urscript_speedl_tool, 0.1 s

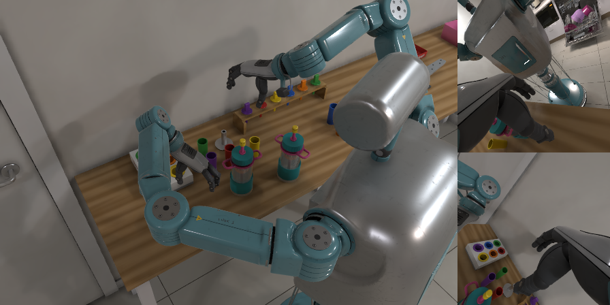R 41 650 854, -24 96 16, -79 -29 54, 80, tips 15 -1 125, 21 94 125, 4 94 125. L -96 850 705, 1 100 0, -97 1 24, 80, tips 15 1 125, 21 -94 125, 4 -95 125. Base. Camera 1917, 0 72 70, 100 1 0

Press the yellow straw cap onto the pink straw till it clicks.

speedl(in_tool([0.001, 0.001, -0.008, 0.00, 0.00, 0.00]), a=5) # right
rq_move(43) # right
set_thumb([0.000, 0.000, 0.000]) # right
set_index([0.000, 0.000, 0.000]) # right
set_middle([0.000, 0.000, 0.000]) # right
speedl(in_tool([0.000, 0.000, 0.000, 0.00, 0.00, 0.00]), a=5) # left
rq_move(41) # left
set_thumb([0.000, 0.000, 0.000]) # left
set_index([0.000, 0.000, 0.000]) # left
set_middle([0.000, 0.000, 0.000]) # left
set_base([0.000, 0.000, 0.00])
